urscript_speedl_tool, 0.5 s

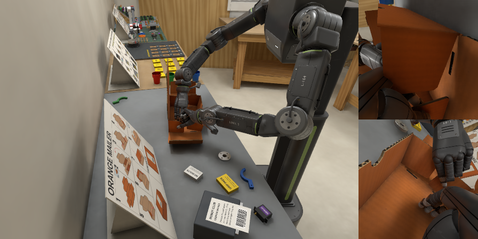R 20 649 971, -2 100 0, -10 0 -100, 81, tips 13 -10 103, 18 89 104, 3 90 105, -11 90 102, -24 88 86. L -4 622 855, -79 61 -3, 5 1 -100, 0, tips 12 -31 105, 16 -41 105, 6 -38 52, -9 -36 47, -18 -35 43. Base. Camera 1463, 0 57 82, 100 1 0

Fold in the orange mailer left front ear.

speedl(in_tool([-0.001, 0.000, 0.000, 0.00, 0.00, 0.00]), a=5) # right
rq_move(0) # right
set_thumb([0.000, 0.000, 0.000]) # right
set_index([0.000, 0.000, 0.000]) # right
set_middle([0.002, -0.002, 0.002]) # right
set_ring([0.000, 0.000, 0.000]) # right
set_little([0.000, 0.000, 0.000]) # right
speedl(in_tool([0.005, 0.000, 0.025, -0.03, 0.00, -0.01]), a=5) # left
rq_move(254) # left
set_thumb([-0.001, 0.004, 0.002]) # left
set_index([-0.002, -0.010, 0.004]) # left
set_middle([0.000, 0.003, 0.005]) # left
set_ring([0.000, 0.000, 0.002]) # left
set_little([0.000, 0.000, 0.000]) # left
set_base([0.000, 0.000, 0.000])
